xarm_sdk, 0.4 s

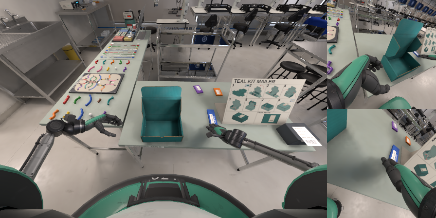R 354 -303 793, -12 2 -99, 98 -16 -12, 30, tips 56 104 75, 27 143 97, 4 155 100, -18 145 98, -40 123 85. L 353 235 939, -18 -74 -64, -98 16 8, 57, tips 15 -10 124, 20 -83 125, 4 -83 125, -12 -83 122, -28 -85 109. Base. Head 0 50. Camera 85 0 1428, 63 0 -78, 0 -100 0
right.set_servo_cartesian([354.0, -303.2, 792.5, -173.0, 0.1, 80.8])
right.set_gripper_position(269)
right.move_thumb(55.7, 103.8, 74.6)
right.move_index(26.8, 143.5, 96.7)
right.move_middle(4.3, 154.9, 100.5)
right.move_ring(-17.8, 144.9, 97.7)
right.move_little(-40.1, 122.6, 85.2)
left.set_servo_cartesian([353.2, 235.0, 938.8, 172.5, -49.5, -93.5])
left.set_gripper_position(508)
left.move_thumb(15.0, -10.3, 124.3)
left.move_index(20.5, -82.8, 124.9)
left.move_middle(4.2, -82.7, 124.9)
left.move_ring(-12.2, -82.9, 121.6)
left.move_little(-27.6, -85.4, 108.8)
base.move(0.0, 0.0, 0.0)
head.move(-0.1, 50.0)

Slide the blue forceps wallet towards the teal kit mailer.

right.set_servo_cartesian([298.4, -292.6, 791.2, -172.3, 0.1, 80.8])
right.set_gripper_position(259)
right.move_thumb(56.2, 103.8, 74.1)
right.move_index(26.9, 143.2, 96.9)
right.move_middle(4.3, 151.1, 104.6)
right.move_little(-40.1, 122.7, 85.1)
left.set_servo_cartesian([353.5, 235.0, 938.7, 172.5, -49.5, -93.5])
left.set_gripper_position(507)
left.move_thumb(14.7, -10.2, 124.3)
left.move_index(20.5, -83.0, 124.5)
left.move_ring(-12.1, -83.0, 121.6)
left.move_little(-28.2, -84.7, 109.5)
base.move(0.1, 0.0, 0.0)
